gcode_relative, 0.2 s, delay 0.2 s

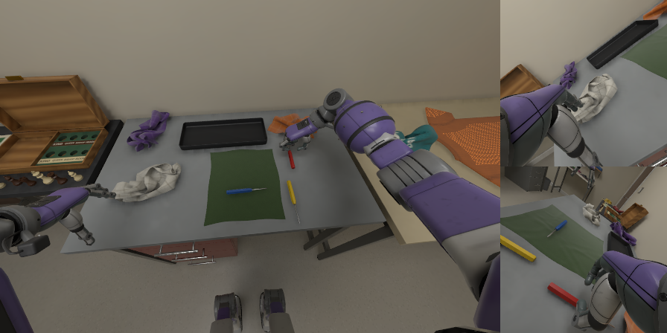R 553 -207 843, 0 0 -100, 4 100 0, 17, tips 17 25 106, 17 69 108, 6 44 74, -10 41 66. L 315 359 925, 0 0 -100, -100 0 0, 96, tips 15 12 123, 21 -106 124, 4 -106 125, -13 -107 122. Base. Head -5 55. Camera 143 -6 1341, 57 -5 -82, -9 -100 0

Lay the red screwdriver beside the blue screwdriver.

T1 G91 G1 X0.9 Y-0.3 Z-8.6 A0.0 B0.0 C0.0 S17.1
